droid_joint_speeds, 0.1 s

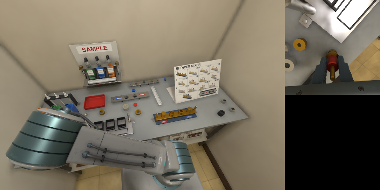R joints -82 46 -27 101 29 41 85, 299 467 51, 0 0 -100, -71 -70 0, 21. Torso joints 547. Base. Head -12 49. Camera 0 135 736, 65 -13 -75, -20 -98 0

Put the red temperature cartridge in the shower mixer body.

[0.01, -0.30, -0.04, 0.25, -0.14, 0.03, -0.19, 0.99, 0.000, 0.000, 0.000, 0.00, 0.00, 0.00]
